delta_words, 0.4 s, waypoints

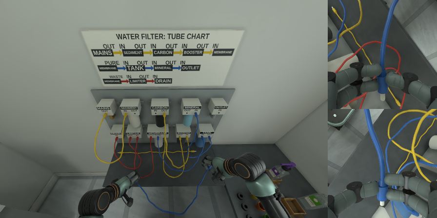R 228 603 225, -24 92 31, -64 -39 66, 6, tips 0 -12 130, 12 10 131, -12 12 131. L -154 658 188, 31 81 50, -60 57 -55, 5, tips 0 13 130, 12 -9 131, -12 -11 132. Base. Head 0 41. Camera 861, 0 66 76, 100 0 0

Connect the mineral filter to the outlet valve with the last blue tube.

R left 1 up 7 away 4 ccw 1 tipleft 1 close 6t500518487i500487492m500484491 L right 5 up 5 away 1 tipaway 1 cw 1 tipright 1 close 5t500481487i500514491m500517489 B500500500 E500501
